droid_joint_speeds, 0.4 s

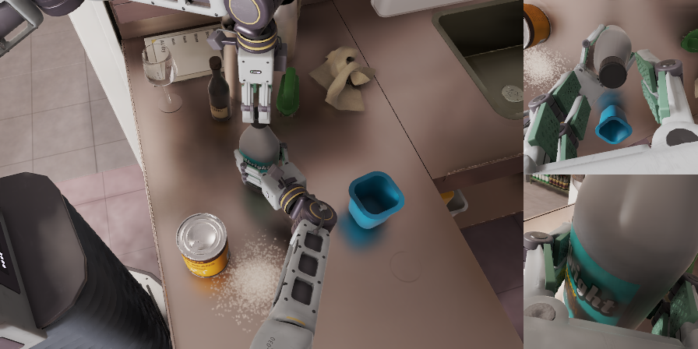R joints 87 37 -115 81 14 47 -117, 623 9 115, -1 99 -17, 100 1 0, 76. L joints 108 14 -90 69 105 -100 -156, 620 -3 311, 0 0 -100, 55 84 0, 62. Torso joints 375. Camera 364 -458 930, 25 43 -86, 87 -50 0

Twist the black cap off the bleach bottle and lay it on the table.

[0.00, 0.00, 0.00, 0.00, 0.00, 0.00, 0.00, 0.40, -0.12, 0.01, -0.03, 0.05, -0.09, 0.09, 0.02, 0.54, 0.000]
